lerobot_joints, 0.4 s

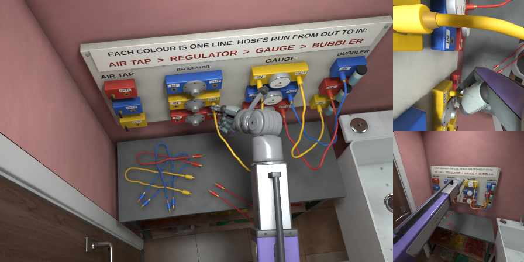R joints 12 103 130 26 -74 117, 778 -38 342, 71 65 -28, -5 -34 -94, 0, tips 15 41 120, 15 64 123, 7 33 70, -8 29 64, -17 31 56. Torso joints 686. Base. Camera 327 128 1277, 38 -9 -92, -24 -97 0
{"j1.pos": 11.8, "j2.pos": 102.5, "j3.pos": 129.8, "j4.pos": 26.0, "j5.pos": -74.2, "j6.pos": 117.3, "grip.pos": 0, "thumb_x.pos": 14.7, "thumb_y.pos": 41.1, "thumb_z.pos": 120.3, "index_x.pos": 15.4, "index_y.pos": 64.3, "index_z.pos": 122.5, "middle_x.pos": 6.7, "middle_y.pos": 32.7, "middle_z.pos": 70.0, "ring_x.pos": -7.9, "ring_y.pos": 29.0, "ring_z.pos": 64.0, "little_x.pos": -17.1, "little_y.pos": 31.3, "little_z.pos": 55.9, "t1.pos": 686.5, "forward.pos": 0.0, "left.pos": 0.0, "turn_left.pos": 0.0}

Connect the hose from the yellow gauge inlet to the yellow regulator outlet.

{"j1.pos": 11.7, "j2.pos": 102.4, "j3.pos": 119.4, "j4.pos": 25.5, "j5.pos": -72.7, "j6.pos": 118.0, "grip.pos": 4, "thumb_x.pos": 15.2, "thumb_y.pos": 29.4, "thumb_z.pos": 121.4, "index_x.pos": 15.4, "index_y.pos": 65.9, "index_z.pos": 122.5, "middle_x.pos": 6.7, "middle_y.pos": 34.3, "middle_z.pos": 80.3, "ring_x.pos": -8.4, "ring_y.pos": 30.1, "ring_z.pos": 75.6, "little_x.pos": -17.7, "little_y.pos": 31.6, "little_z.pos": 67.4, "t1.pos": 686.6, "forward.pos": 0.3, "left.pos": 0.0, "turn_left.pos": 0.0}
